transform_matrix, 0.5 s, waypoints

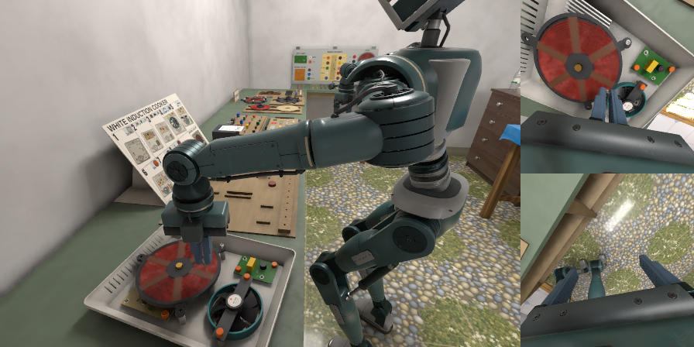R 377 -282 921, 0 0 -100, 0 -100 0, 110. L 174 659 885, 0 -1 -100, -76 -65 0, 7. Base. Camera -173 859 1275, 61 -64 -47, -73 -68 -1
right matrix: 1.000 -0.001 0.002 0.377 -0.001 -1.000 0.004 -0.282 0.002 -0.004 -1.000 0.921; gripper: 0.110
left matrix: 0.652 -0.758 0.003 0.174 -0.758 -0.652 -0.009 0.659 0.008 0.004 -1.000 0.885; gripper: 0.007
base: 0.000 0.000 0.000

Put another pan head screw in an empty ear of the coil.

right matrix: 1.000 0.000 0.000 0.377 0.000 -1.000 0.000 -0.282 0.000 0.000 -1.000 0.922
left matrix: 0.803 -0.595 0.003 0.150 -0.595 -0.803 0.004 0.736 0.000 -0.005 -1.000 0.867; gripper: 0.000
